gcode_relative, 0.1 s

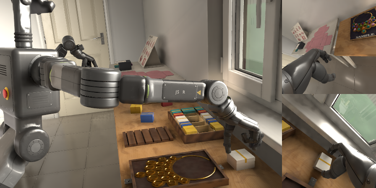R 366 -735 60, 0 0 -100, 84 -55 0, 66, tips 15 6 124, 24 87 125, 6 88 125, -10 40 66, -21 39 60. L 516 300 173, 0 0 -100, -100 0 0, 47, tips 15 -16 125, 24 -78 125, 6 -78 126, -10 -40 66, -22 -39 59. Base. Camera -340 -1070 466, 65 71 -28, 72 -69 -8

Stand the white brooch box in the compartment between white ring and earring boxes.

T1 G91 G1 X-0.1 Y0.1 Z-7.1 A0.0 B0.0 C0.0 S62.7
T1 M100 (thumb) -0.1 2.9 0.0
T1 M100 (index) 0.0 -3.2 0.0
T1 M100 (middle) 0.1 -2.8 0.0
